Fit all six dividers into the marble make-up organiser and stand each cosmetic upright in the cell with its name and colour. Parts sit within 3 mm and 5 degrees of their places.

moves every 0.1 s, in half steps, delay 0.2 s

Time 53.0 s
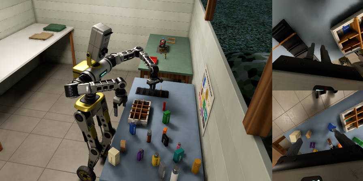C533 R484731543500600500541500591110e417675516 L553768671499600500412499453021e513701730

L572510596499564498500e488506515
L565518590499560498500
L557528578502552499500
L541532556502536499500
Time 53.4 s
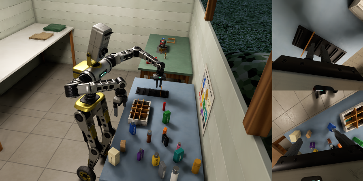C533 R484730543500600500541500591110e417675516 L568771692500600499400500497021e510703734

L525528529501522497500
L511518513501512497500
L504508505
L502504499
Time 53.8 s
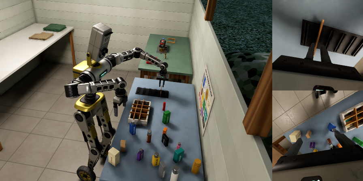C533 R484730543500600500541500591110e417675516 L574777701500600500401500516021e512705733

hold
hold
L499510498
L499522498
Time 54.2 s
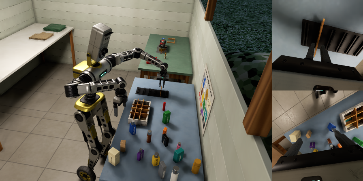C533 R484730543500600500541500591110e417675516 L575777701500600500401500517021e512705732

L499536498499500503500
L501546497
L500542500
L500528500
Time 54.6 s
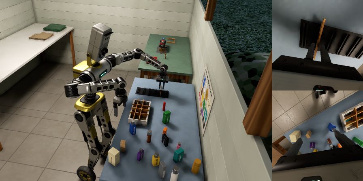C533 R484730543500600500541500591110e417675516 L574784700499600500401499517021e513707731

L500512500
hold
L500500500
L500500500500500500479
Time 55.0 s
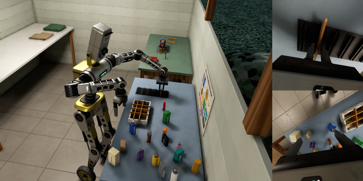C533 R484730543500600500541500591110e417675516 L574788700499600500401499517021e514709730

hold
hold
hold
hold
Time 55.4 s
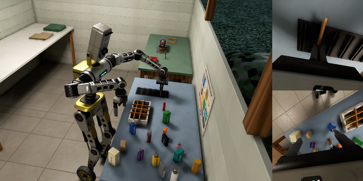C533 R484730543500600500541500591110e417675516 L574788700499600500401499517004e514709730

hold
L500486500
L495472493500496500500
L474462467500476500500
L447462438500454500500
L429466417500438500500e491482510
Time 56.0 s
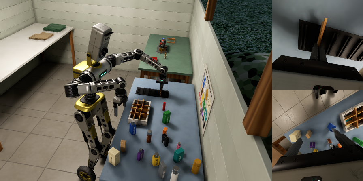C533 R484730543500600500541500591110e417675516 L572783697499600500400499509004e512707732

L422472409500430500500e498480501
L421476407501428502500
L422476409499430503500
L424476410498430501500
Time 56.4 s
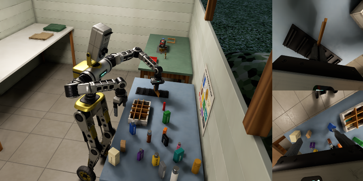C533 R484731543500600500541500591110e417675516 L556777678500600500408500461004e512703732

L424476410500430500500
L423476408501430502500
L424478410499432503500e532482446
L429486417498434501500e531482443
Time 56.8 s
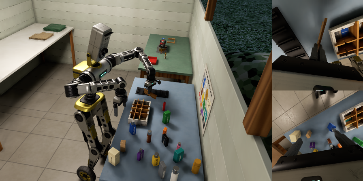C533 R484730543500600500541500591110e417675516 L539771658500600500440501420004e517701725

L436494425500440500500e529486439
L454502446501458502500
L472506468499474503500
L486506484498486501500
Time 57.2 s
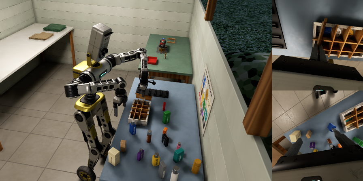C533 R484731542500600500541500591110e417675516 L526769642500600501477501403004e523698713

L495502493500494500500
L499500498500498500500
hold
hold
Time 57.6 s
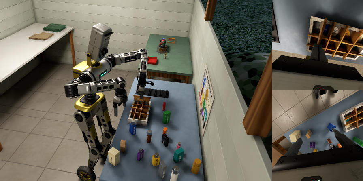C533 R484730543500600500541500591110e417675516 L524770640500600500484500401004e524699710

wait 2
L502510499
L502520499
L502522499
L502522499
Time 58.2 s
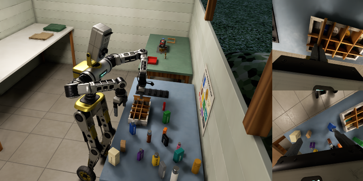C533 R484730543500600500541500591110e417675516 L524772640500600500483500401004e524700710

L500524500
L500528500
L500536500
L500542500
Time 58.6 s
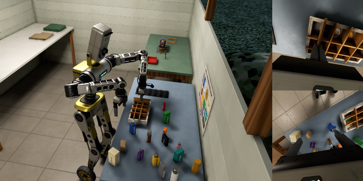C533 R484730543500600500541500591110e417675516 L524777640500600500483500401004e525702709

L500538500
L500526500
L500512500
L500506500
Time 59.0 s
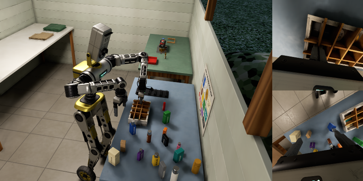C533 R484730543500600500541500591110e417675516 L524785640500600500483500401004e525706708

hold
hold
L500500500
hold
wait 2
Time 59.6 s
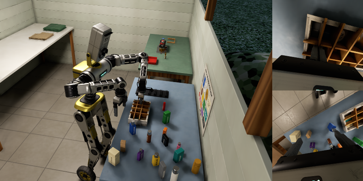C533 R484731543500600500541500591110e417675516 L524785640500600500483500401004e525706708

R515508499499498498500 L500502500500500500510
R533520497498496494460 L500504500500500500509
R559538494496492489460
R584552492493488486460 L500498500
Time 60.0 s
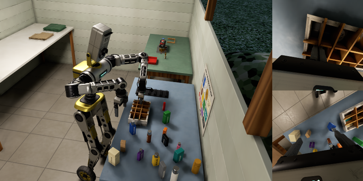C533 R488732542502600499539500592098e419675517 L524786640500600500483500401013e525706708

R600562490492486482475e568510512 L500488500
R609566491493486479500e571514515 L501472502
R611568491495486479500 L503446503
R609566491495484479500 L507428513
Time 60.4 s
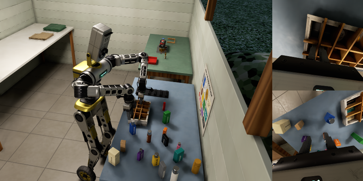C533 R508745540514599495530500595045e433678519 L524783640500600500483500401013e525705709

R605562491495484479500 L517432536
R595556492495488480500 L530446562
R573542496497490484500 L542458583
R547526496499494490500 L546464594
